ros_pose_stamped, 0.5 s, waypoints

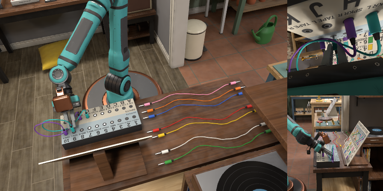R 565 -107 884, 78 26 -57, -32 95 1, 13. Camera 1148 280 1726, -67 -7 -74, -5 100 -6
pose: {position: {x: 0.5649, y: -0.1069, z: 0.8842}, orientation: {x: -0.140, y: 0.874, z: 0.077, w: 0.458}}
gripper: {position: 0.0128}

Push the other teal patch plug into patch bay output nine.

pose: {position: {x: 0.5653, y: -0.1069, z: 0.8632}, orientation: {x: -0.140, y: 0.877, z: 0.075, w: 0.453}}
gripper: {position: 0.0004}
